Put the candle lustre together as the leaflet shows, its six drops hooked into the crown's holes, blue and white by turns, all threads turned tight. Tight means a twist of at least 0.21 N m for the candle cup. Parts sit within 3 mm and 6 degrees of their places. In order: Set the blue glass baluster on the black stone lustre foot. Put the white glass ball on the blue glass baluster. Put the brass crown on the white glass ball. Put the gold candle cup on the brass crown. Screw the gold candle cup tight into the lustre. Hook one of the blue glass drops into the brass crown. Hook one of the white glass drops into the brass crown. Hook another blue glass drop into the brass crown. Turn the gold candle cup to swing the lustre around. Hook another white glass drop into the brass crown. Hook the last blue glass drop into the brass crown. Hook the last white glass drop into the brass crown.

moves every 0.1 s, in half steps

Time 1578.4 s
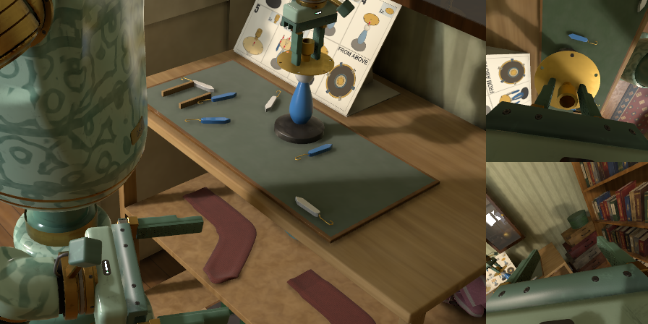C535 R498645409595507531529525408110e376632409 L537689621500600499420499440044e491582642

L498500502500500500460
L500500500500500500460
L500500498500500500461
L500500500
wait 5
L500502500
hold
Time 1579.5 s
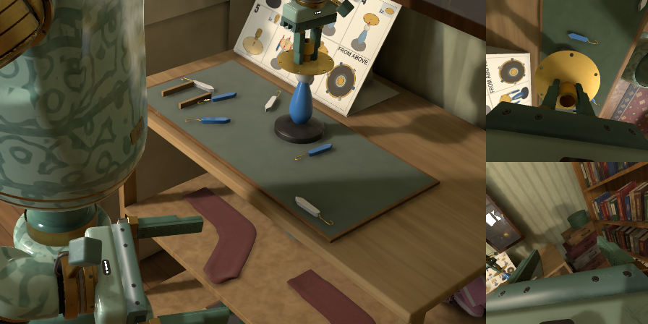C535 R498645409595507531529525408110e376632409 L537689622500600499420500440029e491582642

hold
L500502500500500500515
hold
hold
hold
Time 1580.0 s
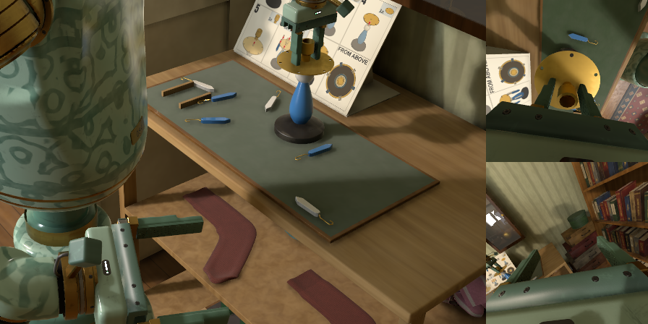C535 R498645409595507531529525408110e376632409 L537689621500600499420500440044e491582642

L500500500500500500460
L500500500500500500460
L500500500500500500460
L500500500500500500490
L500500500500500500490
L500500500500500500490
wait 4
L500502500
hold
hold
